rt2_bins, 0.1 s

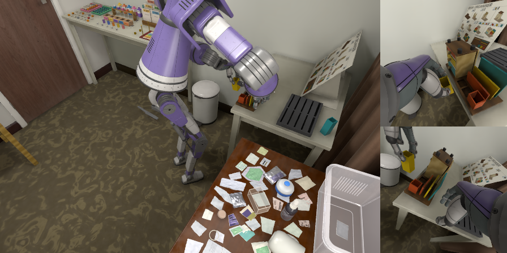R 295 -289 853, 1 1 -100, 86 51 1, 39, tips 15 20 124, 24 73 125, 6 74 125, -10 40 66. L 293 -66 851, 28 -36 -89, -86 -51 -6, 28, tips 15 -26 124, 24 -68 126, 6 -69 125, -10 -43 55. Base. Camera -301 -937 1590, 23 64 -74, 93 -37 -3

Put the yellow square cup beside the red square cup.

0 128 128 128 128 128 128 152 128 128 128 128 128 128 128 128 128 128 128 128 132 119 126 126 128 128 222 128 128 128 128 128 128 128 128 128 128 128 128 128 128 128
